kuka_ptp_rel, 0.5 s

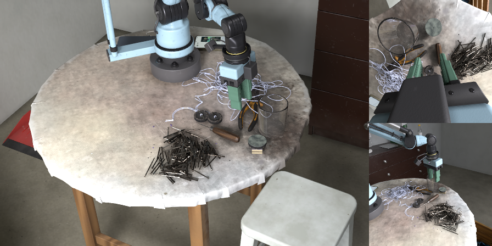R joints -10 11 117 3 86 -30, 378 79 128, 6 6 -100, 64 -77 -1, 40. Camera 1558 -351 1091, -75 18 -64, 28 96 -6

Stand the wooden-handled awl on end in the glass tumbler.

PTP_REL {A1 -0.60, A2 16.18, A3 7.71, A4 -7.85, A5 14.49, A6 1.46}
